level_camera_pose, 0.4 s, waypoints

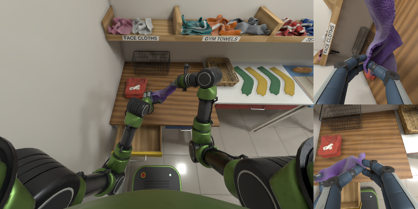R 134 516 462, 1 83 56, 100 0 -2, 0, tips 0 -15 142, 12 0 146, -12 -3 144. L -40 587 447, 8 38 92, 32 87 -38, 0, tips 0 6 145, 12 -5 147, -12 -4 146. Base. Head 0 57. Camera 1639, 0 84 54, 100 0 0
R533629366501583556600500498000t500500500i500500500m500500500 L490647362508538592532587462000t500500500i500500500m500500500 B500500500 E500500

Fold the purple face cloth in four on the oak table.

R530621371501578562600500498000t500522489i500478487m500483489 L495649365504534594555578470000t500471480i500524486m500523486
